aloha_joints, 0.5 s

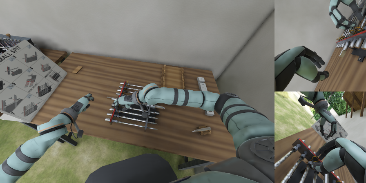R joints 44 48 -58 116 64 -42 17, 409 -21 111, 12 28 -95, 39 87 31, 18, tips 12 24 104, 18 55 105, 4 55 105. L joints 16 44 -34 124 17 -41 32, 466 124 136, 60 -16 -78, -57 61 -56, 18, tips 12 -24 104, 17 -54 105, 3 -55 105. Torso joints 291. Base. Camera 109 -20 613, 60 -17 -78, -25 -97 2
[0.280, 0.770, -0.599, 2.157, 0.294, -0.713, 0.559, 0.23, 0.012, -0.024, 0.104, 0.017, -0.054, 0.105, 0.003, -0.055, 0.105, 0.765, 0.831, -1.011, 2.024, 1.121, -0.740, 0.294, 0.22, 0.012, 0.024, 0.104, 0.018, 0.055, 0.105, 0.004, 0.055, 0.105, 0.291, 0.000, 0.000, 0.000]

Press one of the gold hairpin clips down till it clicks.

[0.283, 0.770, -0.600, 2.152, 0.296, -0.712, 0.559, 0.23, 0.012, -0.024, 0.104, 0.017, -0.055, 0.105, 0.003, -0.055, 0.105, 0.738, 0.810, -1.004, 2.015, 1.069, -0.748, 0.325, 0.22, 0.012, 0.024, 0.104, 0.018, 0.055, 0.105, 0.004, 0.055, 0.106, 0.290, 0.000, 0.000, 0.000]
